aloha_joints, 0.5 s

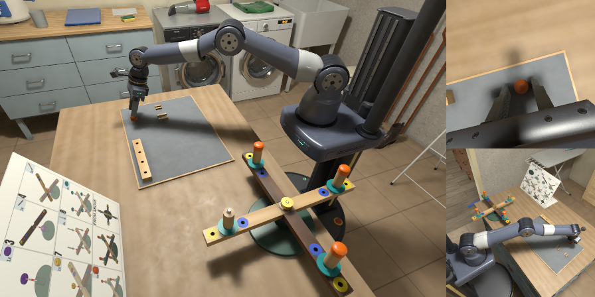R joints 27 78 22 12 63 -36, 740 -299 54, 34 3 -94, 9 -100 0, 41. Torso joints 533. Base. Camera 696 637 636, -26 -69 -67, -94 34 2
[0.470, 1.360, 0.389, 0.207, 1.097, -0.623, 0.37, 0.533, 0.000, 0.000, 0.000]

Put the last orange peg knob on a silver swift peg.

[0.468, 1.354, 0.404, 0.206, 1.085, -0.623, 0.37, 0.533, 0.000, 0.000, 0.000]
